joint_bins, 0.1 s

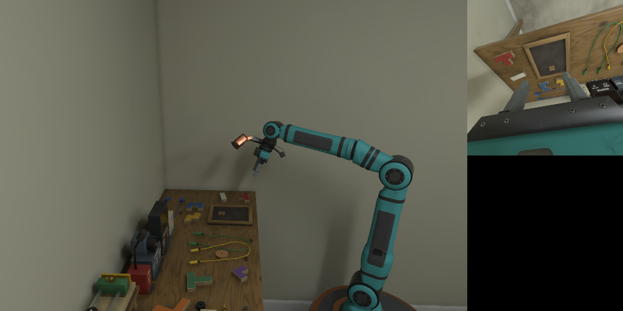R joints 31 -9 93 9 77 -28, 568 -258 1120, 35 -2 -94, 5 100 0, 67. Camera 694 1312 1731, -1 -95 -32, -100 1 2

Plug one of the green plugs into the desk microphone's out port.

121 127 133 129 116 134 141
